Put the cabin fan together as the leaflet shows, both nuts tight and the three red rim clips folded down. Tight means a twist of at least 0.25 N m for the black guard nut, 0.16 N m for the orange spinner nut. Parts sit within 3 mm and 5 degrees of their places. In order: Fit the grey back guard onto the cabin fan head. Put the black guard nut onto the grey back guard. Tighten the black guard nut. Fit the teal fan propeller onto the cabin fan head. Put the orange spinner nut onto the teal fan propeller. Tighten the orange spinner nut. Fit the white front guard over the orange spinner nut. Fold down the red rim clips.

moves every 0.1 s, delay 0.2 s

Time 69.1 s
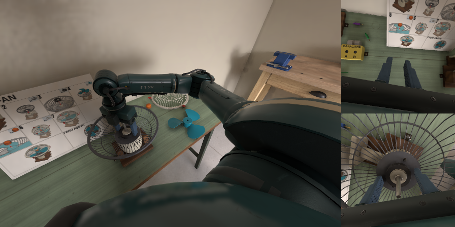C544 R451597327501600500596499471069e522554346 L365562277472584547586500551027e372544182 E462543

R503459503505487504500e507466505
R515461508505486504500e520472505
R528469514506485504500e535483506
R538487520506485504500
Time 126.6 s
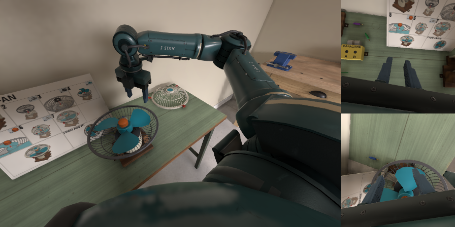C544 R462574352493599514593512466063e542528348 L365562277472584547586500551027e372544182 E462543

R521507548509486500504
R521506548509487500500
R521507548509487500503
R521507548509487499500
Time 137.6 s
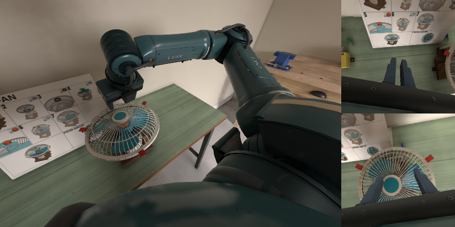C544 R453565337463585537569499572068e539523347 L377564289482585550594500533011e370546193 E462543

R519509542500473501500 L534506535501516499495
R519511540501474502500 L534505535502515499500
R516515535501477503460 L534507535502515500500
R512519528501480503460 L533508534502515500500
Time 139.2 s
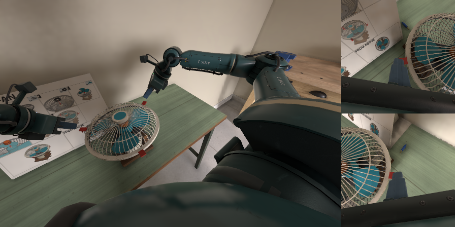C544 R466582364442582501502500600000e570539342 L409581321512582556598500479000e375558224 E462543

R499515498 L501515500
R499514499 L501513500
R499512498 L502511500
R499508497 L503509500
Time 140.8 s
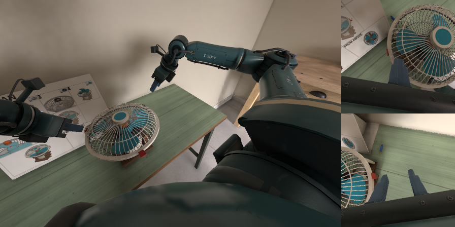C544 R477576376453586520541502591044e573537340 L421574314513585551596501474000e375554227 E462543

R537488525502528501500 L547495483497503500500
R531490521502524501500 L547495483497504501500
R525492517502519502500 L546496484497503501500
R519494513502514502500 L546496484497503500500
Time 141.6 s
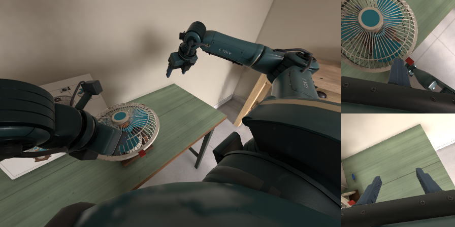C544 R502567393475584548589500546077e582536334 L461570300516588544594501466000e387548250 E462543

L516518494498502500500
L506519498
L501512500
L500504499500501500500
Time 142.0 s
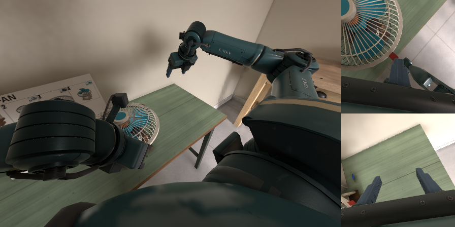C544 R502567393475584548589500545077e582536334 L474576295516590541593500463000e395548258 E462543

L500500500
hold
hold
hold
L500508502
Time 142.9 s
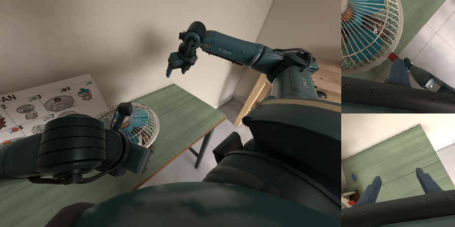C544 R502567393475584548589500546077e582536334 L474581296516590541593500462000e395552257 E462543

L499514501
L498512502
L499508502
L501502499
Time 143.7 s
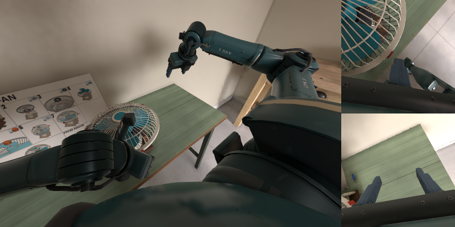C544 R502567393475584548589500546077e582536334 L474589296516590541593501462000e394557255 E462543

L503477491500495500522
L490475493500493500500
L475476495501491500521
L460483499501490501500
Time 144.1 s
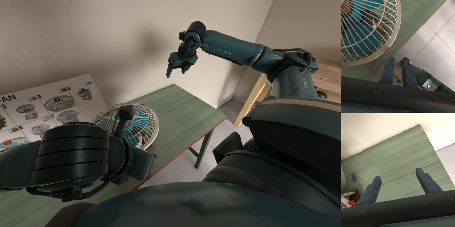C544 R502567393475584548589500546077e582536334 L476579292514590542594501467022e397552259 E462543

L452490502501489501524
L448494504502488500500
L448495505502488500524
L448495505502489501500
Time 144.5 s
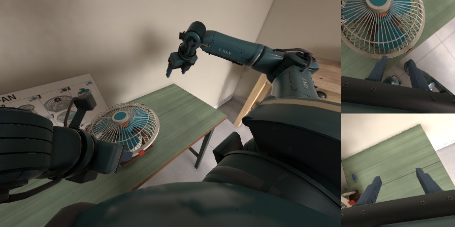C544 R502567393475584548589500546077e582536334 L458573292507589545598501482053e388548250 E462543

L448495505502489501513
L447495505502489500500
L447495505503489500500
L449495504503489500500
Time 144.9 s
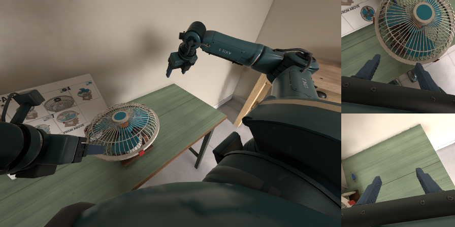C544 R502567393475584548589500546077e582536334 L438571294500588548600502497077e377549233 E462543

L451495504503489500500
L456496504503490500500
L462496504503492500500
L470497503502493500500
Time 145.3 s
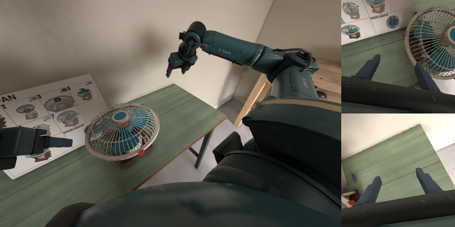C544 R502567393475584548589500546077e582536334 L416568295492586551599501514077e372549217 E462543

L477498502501495500500
L487499501501497500500
hold
hold
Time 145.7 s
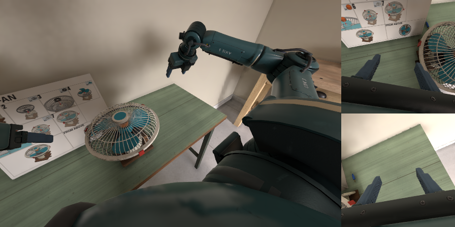C544 R502567393475584548589500546077e582536334 L402567297487584553597500524077e370549210 E462543

hold
hold
hold
hold
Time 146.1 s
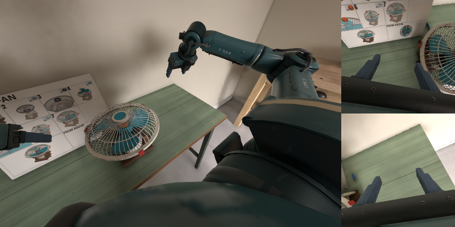C544 R502567393475584548589500546077e582536334 L401567297487584553597500525077e370550209 E462543

hold
hold
hold
hold
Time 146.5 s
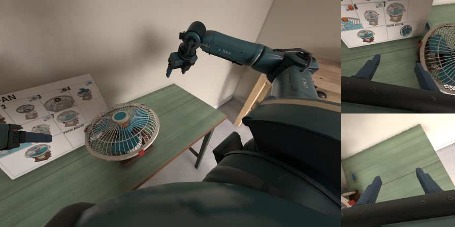C544 R502567393475584548589500546077e582536334 L401567297487584553597500525077e370549209 E462543

done
